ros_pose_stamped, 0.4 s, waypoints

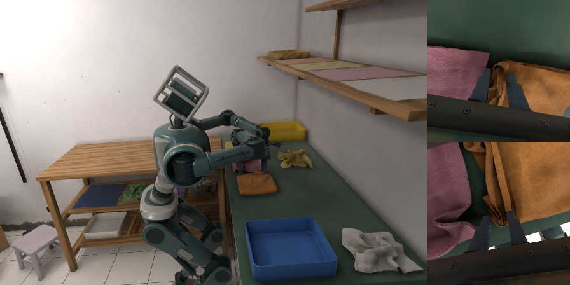R 326 118 32, -2 -19 -98, -8 -98 19, 28. L 456 106 30, -1 -19 -98, -8 -98 19, 28. Base. Camera 100 -1181 723, 6 93 -36, 99 -10 -7
right_pose: {position: {x: 0.3260, y: 0.1176, z: 0.0318}, orientation: {x: 0.995, y: -0.040, z: -0.006, w: 0.094}}
right_gripper: {position: 0.0285}
left_pose: {position: {x: 0.4564, y: 0.1061, z: 0.0304}, orientation: {x: 0.995, y: -0.038, z: -0.002, w: 0.095}}
left_gripper: {position: 0.0283}
base: {forward: 0.0000, left: 0.0000, turn_left: 0.000}

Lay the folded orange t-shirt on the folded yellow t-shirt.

right_pose: {position: {x: 0.3270, y: 0.1421, z: 0.0365}, orientation: {x: 0.999, y: -0.040, z: -0.004, w: 0.028}}
left_pose: {position: {x: 0.4589, y: 0.1298, z: 0.0349}, orientation: {x: 0.999, y: -0.039, z: 0.000, w: 0.029}}
